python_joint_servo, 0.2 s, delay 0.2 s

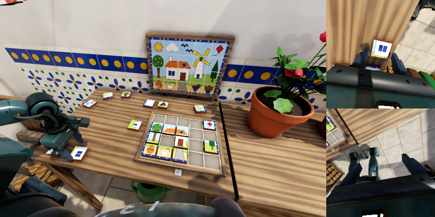R joints -9 117 32 129 -56 89 -132, 303 -286 1081, 0 0 -100, 0 -100 0, 110. L joints 83 107 -103 127 -101 73 -52, 255 445 844, 1 1 -100, -96 -27 -1, 61. Torso joints 362. Base. Head 22 41. Camera 107 31 1297, 70 28 -66, 37 -93 0
right.servo_j([-0.159, 2.049, 0.565, 2.246, -0.971, 1.548, -2.296])
right.gripper.move(0.110)
left.servo_j([1.449, 1.859, -1.793, 2.218, -1.762, 1.277, -0.913])
left.gripper.move(0.061)
torso.move(0.362)
base.move(0.000, 0.000, 0.000)
head.move(0.381, 0.722)

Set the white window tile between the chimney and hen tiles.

left.servo_j([1.421, 1.833, -1.829, 2.198, -1.787, 1.227, -0.890])
